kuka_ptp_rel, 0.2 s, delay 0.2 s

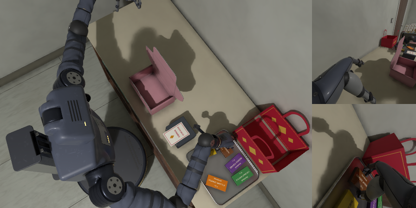R joints 47 35 -52 92 17 -77 27, 637 -251 802, 9 -40 -91, 99 16 3, 48, tips 15 15 124, 24 78 126, 6 78 125, -10 40 65, -21 39 58. L joints 48 65 4 48 99 -109 -32, 463 570 1029, -8 -59 -81, -91 37 -18, 96, tips 15 12 123, 23 -106 124, 6 -106 125, -10 -40 66, -21 -39 59. Torso joints 627. Base. Camera 235 -282 2054, 13 29 -95, 91 -41 0

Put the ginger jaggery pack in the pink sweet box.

R: PTP_REL {A1 1.31, A2 0.30, A3 0.78, A4 1.60, A5 1.22, A6 -2.36, A7 -0.80}
R: GRIP(32.1)
R: SET_index({index_x 0.0, index_y -1.0, index_z 0.0})
R: SET_middle({middle_x 0.3, middle_y -1.1, middle_z 0.1})
R: SET_ring({ring_x 0.0, ring_y 0.0, ring_z -1.1})
R: SET_little({little_x -0.3, little_y 0.5, little_z -1.1})
L: PTP_REL {A1 -0.17, A2 0.07, A3 0.13, A4 0.02, A5 0.10, A6 -0.02, A7 -0.04}
